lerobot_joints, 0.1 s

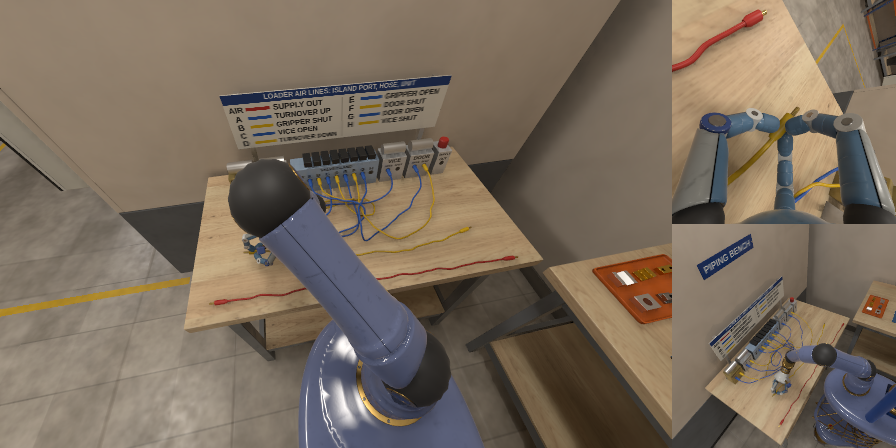R joints -49 42 -39 120 -83 -66 100, 455 292 65, 6 73 -68, 92 23 33, 10, tips 0 -14 132, 9 5 130, -11 8 132. Torso joints 542. Base. Head -12 52. Camera 14 136 710, 60 -13 -79, -21 -98 0
{"j1.pos": -48.5, "j2.pos": 41.8, "j3.pos": -39.5, "j4.pos": 119.6, "j5.pos": -83.5, "j6.pos": -65.9, "j7.pos": 100.4, "grip.pos": 7, "thumb_x.pos": 0.0, "thumb_y.pos": -14.3, "thumb_z.pos": 132.0, "index_x.pos": 9.3, "index_y.pos": 5.2, "index_z.pos": 129.7, "middle_x.pos": -11.2, "middle_y.pos": 8.1, "middle_z.pos": 132.2, "t1.pos": 542.1, "forward.pos": 0.0, "left.pos": 0.0, "turn_left.pos": 0.0, "pan.pos": -12.0, "tilt.pos": 52.0}

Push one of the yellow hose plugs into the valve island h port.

{"j1.pos": -45.6, "j2.pos": 36.6, "j3.pos": -40.9, "j4.pos": 125.0, "j5.pos": -79.2, "j6.pos": -69.8, "j7.pos": 105.0, "grip.pos": 0, "thumb_x.pos": 0.0, "thumb_y.pos": -5.8, "thumb_z.pos": 126.5, "index_x.pos": 5.9, "index_y.pos": 3.2, "index_z.pos": 128.7, "middle_x.pos": -1.2, "middle_y.pos": -1.9, "middle_z.pos": 122.7, "t1.pos": 541.7, "forward.pos": 0.1, "left.pos": -0.1, "turn_left.pos": 0.0, "pan.pos": -12.0, "tilt.pos": 51.9}
